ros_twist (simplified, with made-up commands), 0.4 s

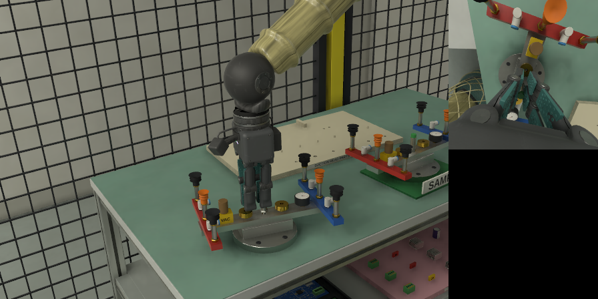R 749 206 86, 0 -1 -100, 74 -67 0, 10. Base. Camera 299 936 570, 53 -75 -41, -83 -55 -7

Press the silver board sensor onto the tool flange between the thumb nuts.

twist: {linear: {x: 0.000, y: -0.001, z: -0.014}, angular: {x: 0.00, y: 0.00, z: 0.00}}
gripper: {position: 0.000}
cmd_vel: {linear: {x: 0.000, y: 0.000}, angular: {z: 0.000}}
